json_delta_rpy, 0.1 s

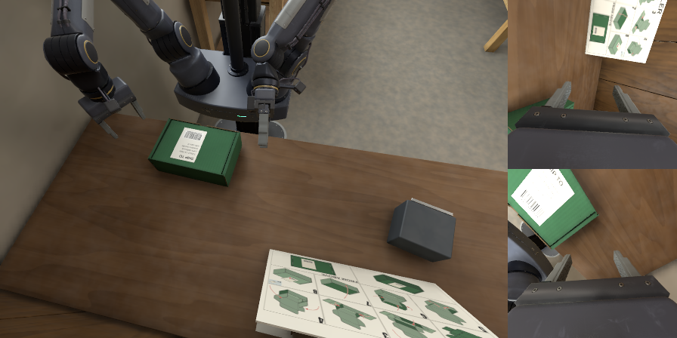R 434 -190 1002, 0 0 -100, 84 -55 0, 80. L 431 193 1010, 87 11 -47, 47 6 88, 80. Base. Camera 776 260 1548, -44 -12 -89, -20 98 -4

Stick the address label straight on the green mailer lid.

{"done": true}
